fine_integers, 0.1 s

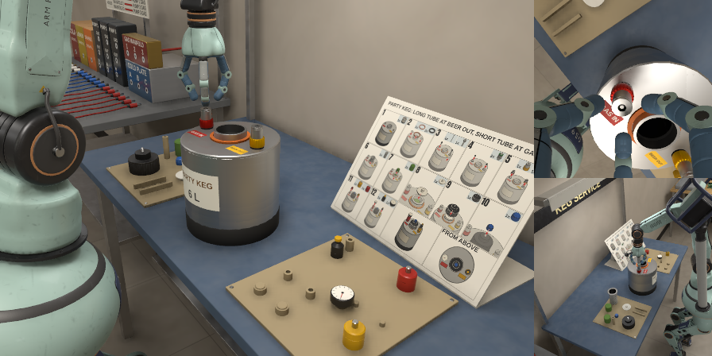R 344 134 275, 0 0 -100, 49 -87 0, 42, tips 0 -29 146, 25 14 147, -25 15 147. Base. Camera -136 -755 556, 53 73 -43, 81 -59 1
34449,13437,27497,-30331,-8017,15,4202,0,-2883,14634,2514,1439,14688,-2516,1487,14661,0,0,0

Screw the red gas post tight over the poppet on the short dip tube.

34404,13391,27401,-30343,-7965,16,4213,0,-2879,14684,2485,1433,14683,-2543,1493,14664,0,1,0
